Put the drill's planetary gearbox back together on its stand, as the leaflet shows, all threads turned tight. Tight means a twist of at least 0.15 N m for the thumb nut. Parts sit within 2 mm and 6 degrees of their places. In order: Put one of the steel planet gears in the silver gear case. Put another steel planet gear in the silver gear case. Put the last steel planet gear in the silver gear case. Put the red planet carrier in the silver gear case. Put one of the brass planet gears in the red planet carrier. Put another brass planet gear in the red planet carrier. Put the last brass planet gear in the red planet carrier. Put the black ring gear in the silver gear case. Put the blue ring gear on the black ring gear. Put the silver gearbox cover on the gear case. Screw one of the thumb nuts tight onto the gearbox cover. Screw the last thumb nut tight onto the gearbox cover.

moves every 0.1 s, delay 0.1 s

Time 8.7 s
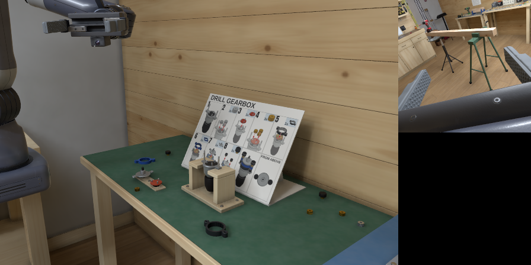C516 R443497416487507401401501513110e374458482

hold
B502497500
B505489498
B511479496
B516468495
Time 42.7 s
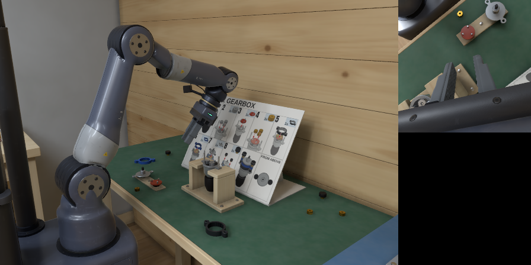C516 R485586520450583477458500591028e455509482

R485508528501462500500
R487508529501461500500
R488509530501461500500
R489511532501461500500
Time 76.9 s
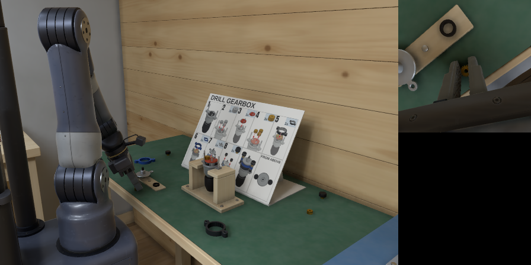C516 R450621507541591511527500404014e425499452

R505474498500505500500
R511467496500509500500
R517463495500513500500
R522464493500516500500
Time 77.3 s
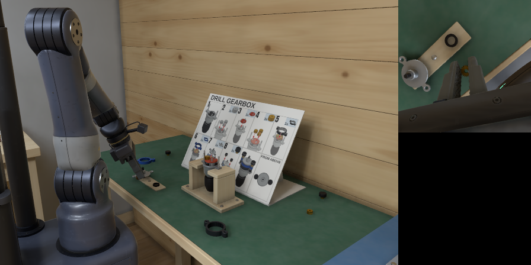C516 R455606506541591506514501401014e423500437

R526469492499518499500
R529473492499519499500
R531475492500519499500
R533478491500518499500
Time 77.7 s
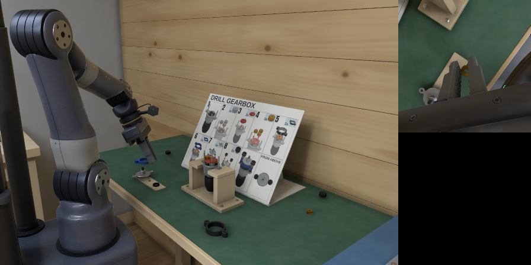C516 R467594502542591495486500401014e418501435

R534480490500519500500
R535482490500519500500
R537483490499519499500
R539484489499518499500
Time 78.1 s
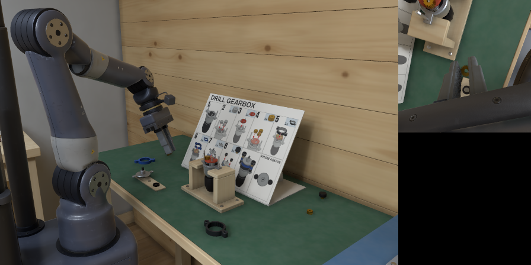C516 R482586498538591483459500409014e418500442

R540485489500518499500
R543487489500519499500
R543491489500518499500
R539498489500515500500
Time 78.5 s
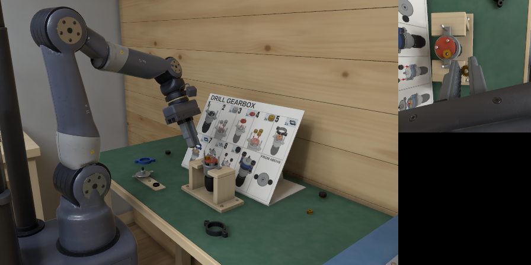C516 R500580493532591473435500424014e424499453

R532505491500512500500
R521512495499508499500
R509516498
R503515499
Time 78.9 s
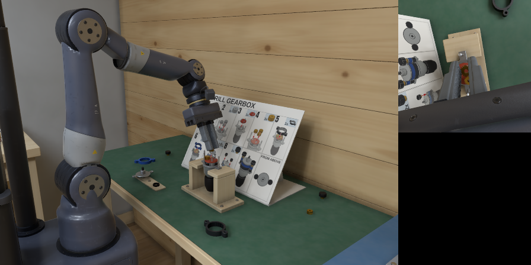C516 R510585490529590468426500433014e432499460

R501510499501500500500
hold
R499501500500500500500
hold
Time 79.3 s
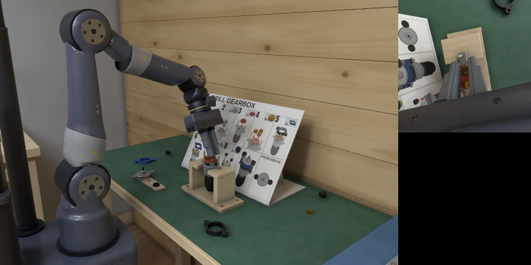C516 R510587490529591469426500433014e433499460

hold
R500501499
R499502500
R499503500
R500504500
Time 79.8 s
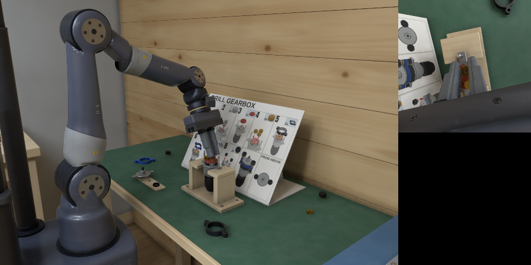C516 R510588490529591469426500433014e433500460

R501505499
R501505499
R500504499
R500503499
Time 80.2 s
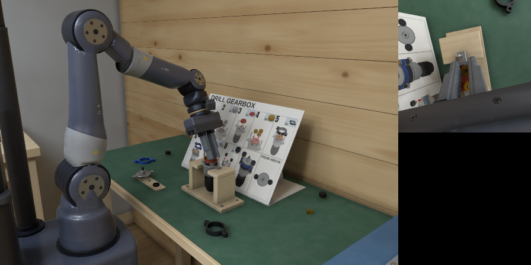C516 R510590490529591469426500433014e434500461

hold
hold
R500500499500500500510
R500500499500500500505
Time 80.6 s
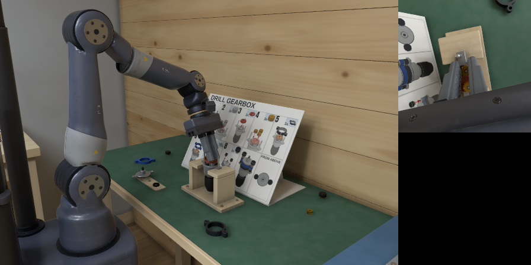C516 R510591490529591469426500432017e434500461

hold
R500500500
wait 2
R500495499
R500490499
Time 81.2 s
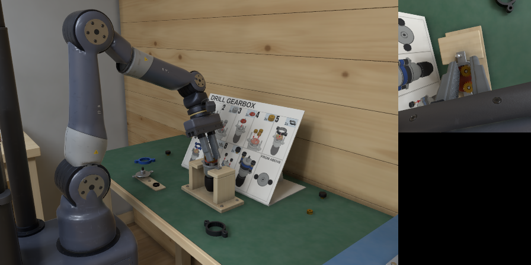C516 R510590490529591469426500433019e434500461

R501484495500499500500
R503479491500498501510
R513481484501497501500
R525487479501496501500
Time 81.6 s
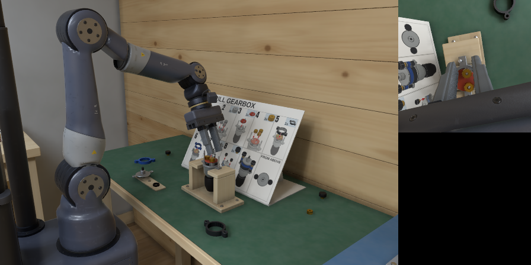C516 R512583486529591470428500430029e431499458

R537494477501495501500
R545500479501494501500
R550505480502493501500
R549508483502492501500
